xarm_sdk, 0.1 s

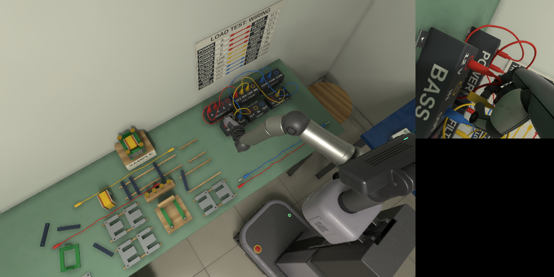R 611 -110 78, 32 -82 -47, 94 35 4, 2, tips 15 28 90, 16 47 92, 6 38 53, -9 36 47. Base. Camera 224 442 1329, 28 -28 -92, -68 -73 1
arm.set_servo_cartesian([610.5, -109.6, 77.7, 175.0, 61.8, 105.8])
arm.set_gripper_position(18)
arm.move_thumb(15.0, 28.1, 90.4)
arm.move_index(15.7, 47.1, 92.0)
arm.move_middle(5.5, 37.8, 53.3)
arm.move_ring(-9.0, 36.0, 47.2)
base.move(0.0, 0.0, 0.0)

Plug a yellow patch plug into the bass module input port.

arm.set_servo_cartesian([610.6, -109.4, 69.3, 175.2, 61.9, 106.0])
arm.set_gripper_position(0)
arm.move_thumb(15.1, 32.6, 88.7)
arm.move_index(16.5, 42.1, 89.5)
arm.move_middle(5.6, 37.7, 53.4)
arm.move_ring(-8.5, 35.6, 47.6)
